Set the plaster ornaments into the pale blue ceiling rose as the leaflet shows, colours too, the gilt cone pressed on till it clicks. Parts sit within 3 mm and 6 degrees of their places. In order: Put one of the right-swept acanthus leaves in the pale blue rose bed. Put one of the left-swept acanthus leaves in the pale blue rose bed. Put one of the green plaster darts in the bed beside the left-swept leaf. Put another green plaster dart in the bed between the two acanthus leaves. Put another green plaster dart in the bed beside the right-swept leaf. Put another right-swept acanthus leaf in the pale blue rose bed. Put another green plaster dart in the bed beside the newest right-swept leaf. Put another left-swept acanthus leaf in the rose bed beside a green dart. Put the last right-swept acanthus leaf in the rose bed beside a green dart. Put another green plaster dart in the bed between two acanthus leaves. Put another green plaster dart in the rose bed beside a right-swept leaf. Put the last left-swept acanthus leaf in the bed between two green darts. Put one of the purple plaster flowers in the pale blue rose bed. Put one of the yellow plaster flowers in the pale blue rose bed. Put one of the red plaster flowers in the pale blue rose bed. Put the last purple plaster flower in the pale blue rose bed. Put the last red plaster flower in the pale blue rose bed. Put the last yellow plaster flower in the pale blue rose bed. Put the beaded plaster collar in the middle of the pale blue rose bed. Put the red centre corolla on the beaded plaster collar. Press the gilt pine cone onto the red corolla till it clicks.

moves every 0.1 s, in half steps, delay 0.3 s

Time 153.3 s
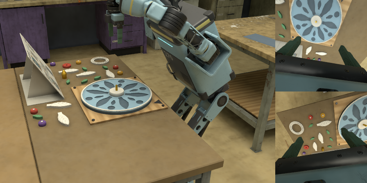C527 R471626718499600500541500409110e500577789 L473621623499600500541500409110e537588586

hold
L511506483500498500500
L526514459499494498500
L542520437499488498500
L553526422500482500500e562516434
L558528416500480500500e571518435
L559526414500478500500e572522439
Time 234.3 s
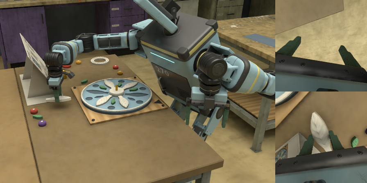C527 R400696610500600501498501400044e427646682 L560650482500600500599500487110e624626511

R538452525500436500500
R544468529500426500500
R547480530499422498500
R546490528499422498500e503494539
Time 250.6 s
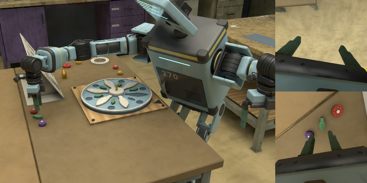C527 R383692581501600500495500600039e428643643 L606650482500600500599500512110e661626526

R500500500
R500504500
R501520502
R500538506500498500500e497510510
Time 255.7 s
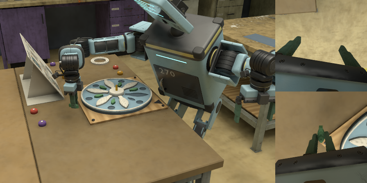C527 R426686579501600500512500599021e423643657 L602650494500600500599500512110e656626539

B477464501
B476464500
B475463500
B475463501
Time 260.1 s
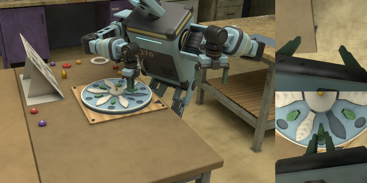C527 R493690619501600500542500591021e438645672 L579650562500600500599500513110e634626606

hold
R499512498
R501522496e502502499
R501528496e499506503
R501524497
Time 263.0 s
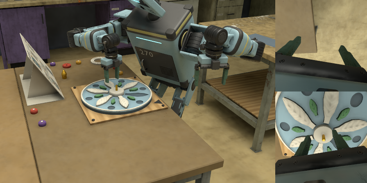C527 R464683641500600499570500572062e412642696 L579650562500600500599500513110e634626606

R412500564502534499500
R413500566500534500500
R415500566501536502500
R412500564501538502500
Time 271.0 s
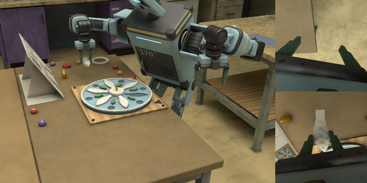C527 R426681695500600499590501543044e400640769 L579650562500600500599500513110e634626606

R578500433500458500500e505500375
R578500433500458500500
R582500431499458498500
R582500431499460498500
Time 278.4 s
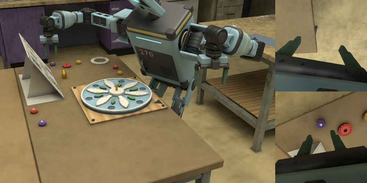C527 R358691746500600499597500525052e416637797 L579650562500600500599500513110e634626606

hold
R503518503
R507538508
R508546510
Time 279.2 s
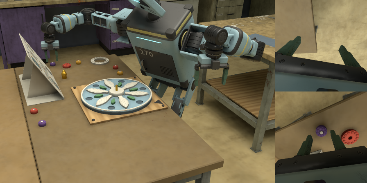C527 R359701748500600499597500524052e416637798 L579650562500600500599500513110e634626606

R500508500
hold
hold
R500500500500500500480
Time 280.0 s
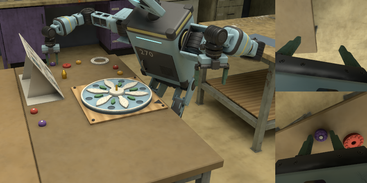C527 R359706748500600499597500524041e416637798 L579650562500600500599500513110e634626606

R500500500500500500496
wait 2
R500468500
R503436497e505502507
R522428484500502500500e507504508
R544434468
R566452452502504499500
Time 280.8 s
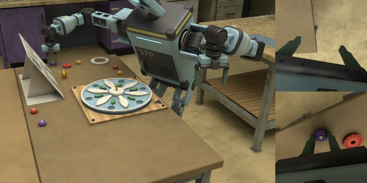C527 R359703748500600499597500524035e416637798 L579650562500600500599500513110e634626606

R579472441502504499500
R583486435500504500500
R585494434499504498500
R587498434499504498500
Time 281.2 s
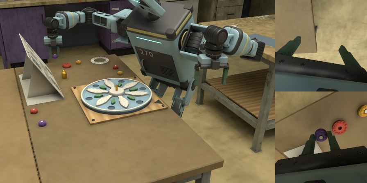C527 R370689740500600500598500522035e418637800 L579650562500600500599500513110e634626606

R587500434500506500500
R586502432500506500500
R586502432499506498500
R585500434499506498500
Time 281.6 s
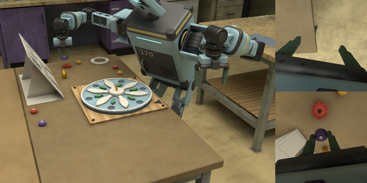C527 R387687727500600499598501519035e416637798 L579650562500600500599500513110e634626606

R585500434499506498500
R583500435500506500500e457508426
R585500434500506500500e460504415
R585498434500506500500
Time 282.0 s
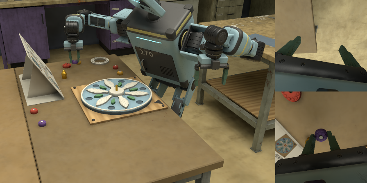C527 R406687711499600499599501515035e409638788 L579650562500600500599500513110e634626606

R586500436499506498500
R588500437499506498500
R590500441
R593500444500504500500
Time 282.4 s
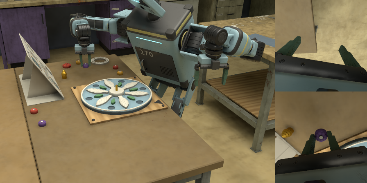C527 R425687697499600500599501510035e400640769 L579650562500600500599500513110e634626606

R595500450500506500500e505500373
R597500458500506500500e517496373
R601502463499504498500e524498380
R599506468499504498500
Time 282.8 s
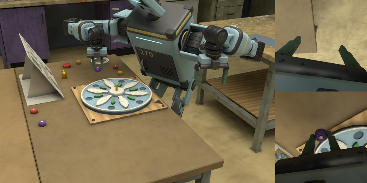C527 R445687683500600500600500507035e396642742 L579650562500600499599500513110e634626606

R592510472
R566516481498502501500
R541522490
R518516496499502498500
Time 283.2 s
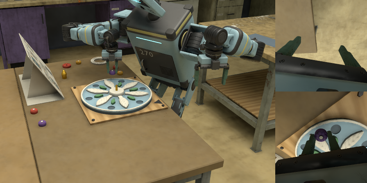C527 R467688674500600500600500503035e402641714 L579650562500600500599500513110e634626606

hold
hold
hold
R501510502
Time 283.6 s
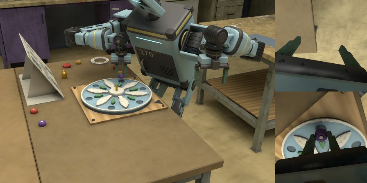C527 R477692672500600499600500502035e407644703 L579650562500600500599500513110e634626606

R501522502
R501526502
R500524500
R500518500
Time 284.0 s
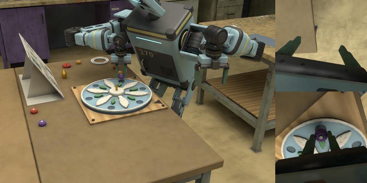C527 R477692672500600499600500501035e407644703 L579650562500600500599500513110e634626606

R500512500
R498510501
R498508501
R500504500
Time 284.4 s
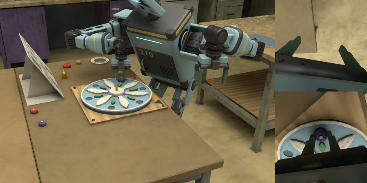C527 R477697672500600499600500501035e407648703 L579650562500600500599500513110e634626606

hold
hold
R500500500500500500510
R500500500500500500508
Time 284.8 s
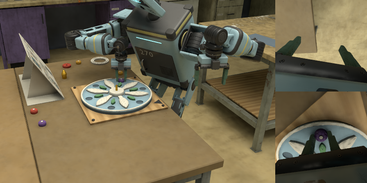C527 R477699672500600499600500501035e407649704 L579650562500600500599500513110e634626606

hold
hold
R498486501
R496462501
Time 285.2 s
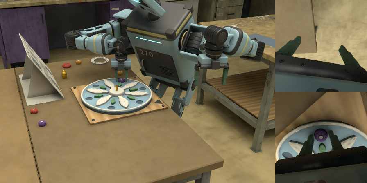C527 R477699672500600499600500501043e407649704 L579650562500600500599500513110e634626606

R477454508500504500500
R445462519500510500500
R417476529500512500510
R404488534500516500500e457486621
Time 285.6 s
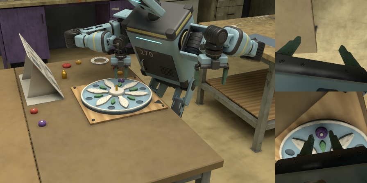C527 R476694672500600499600500501043e407646704 L579650562500600500599500513110e634626606

R398494535500518500500e467488630
R398498535500520500500e481494627
R399500539501522502500
R401500545501522502500
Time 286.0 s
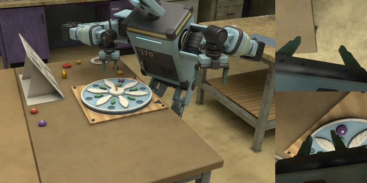C527 R455689680500600499599500488053e397642731 L579650562500600500599500513110e634626606

R406500552500524500500
R412500563500524500500
R419500573501524502500
R426500581501524502500
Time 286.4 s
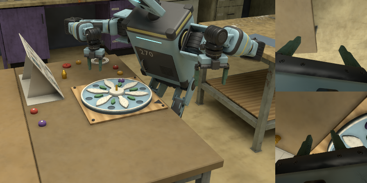C527 R435689688500600499596500474053e397641752 L579650562500600500599500513110e634626606

R437500587502524499500
R448500594502526499500
R456500598500524500500
R463500600500522500500e576494596
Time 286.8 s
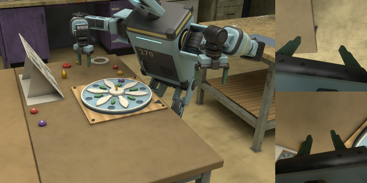C527 R418689705500600499590500456053e404640778 L579650562500600500599500513110e634626606

R464500604501522502500e583496587
R464502604501520502500e586492576
R465504601502518499500e582492565
R466506597500518500500
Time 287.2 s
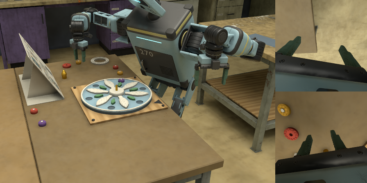C527 R409689727500600499580499441053e419637801 L579650562500600500599500513110e634626606

R471512582500514500500
R480518558502508499500
R490516531
R496508512501502502500
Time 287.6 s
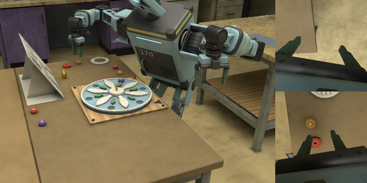C527 R401690750500600499571500430053e437635816 L579650562500600500599500513110e634626606

hold
hold
hold
R503518501
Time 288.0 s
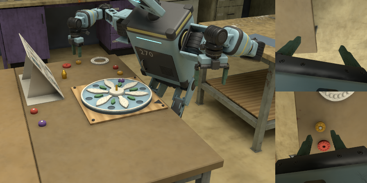C527 R399693756499600500569500428053e443634819 L579650562500600500599500513110e634626606

R505538507e505506502
R505546507e506508504
R503544503
R503534501
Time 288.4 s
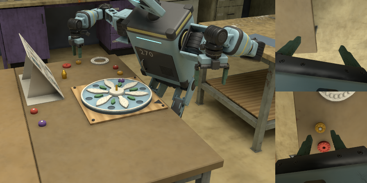C527 R400696756499600500570500428053e444634819 L579650562500600500599500513110e634626606

R500524500
R500514500
R500508500
hold
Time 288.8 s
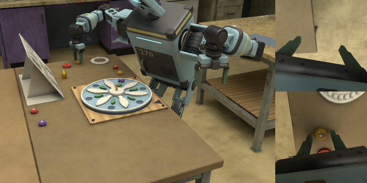C527 R400704757499600500570500428053e444635819 L579650562500600500599500513110e634626606

hold
R500500500500500500479
hold
hold
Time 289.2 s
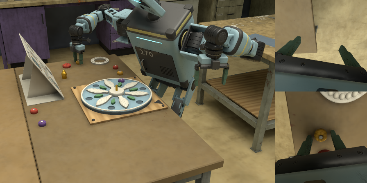C527 R400706757499600500570500428053e443635819 L579650562500600500599500513110e634626606

hold
hold
hold
R500468500500500500496
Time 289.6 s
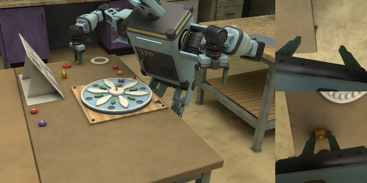C527 R400706757499600500570500428035e443635819 L579650562500600500599500513110e634626606

R501436496e508500504
R508428474500502500500e490504495
R516436448e464506481
R521452421500502500500
R526472404499504498500
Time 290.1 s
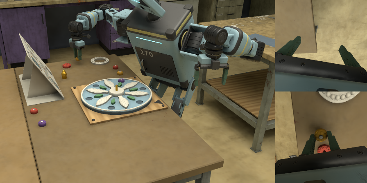C527 R401697756499600500569500428035e444634819 L579650562500600500599500513110e634626606

R530486397
R529494395500504500500
R529498395500504500500
R530500397500504500500
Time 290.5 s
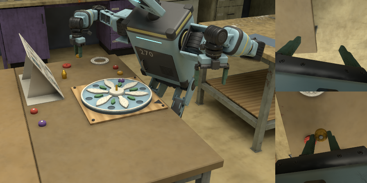C527 R405688738499600500567500426035e432635813 L579650562500600500599500513110e634626606

R529500395500504500500
R527500395498504501500
R529500395498506501500
R529500395500506500500e454508380
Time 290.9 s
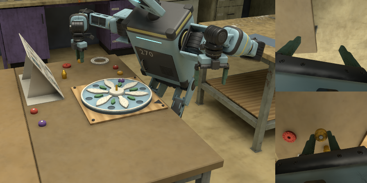C527 R412687714499600500565501424035e413637794 L579650562500600500599500513110e634626606

R530500397500504500500
R529498395498504501500
R530500397498504501500
R530500397500504500500
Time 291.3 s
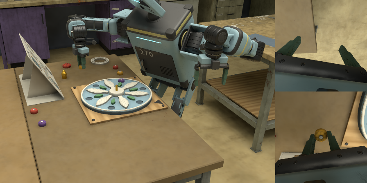C527 R418687691499600500562501422035e400641768 L579650562500600500599500513110e634626606

R529500395500504500500
R529500395498504501500e514498389
R528500397498504501500e520494400
R529500395498504501500
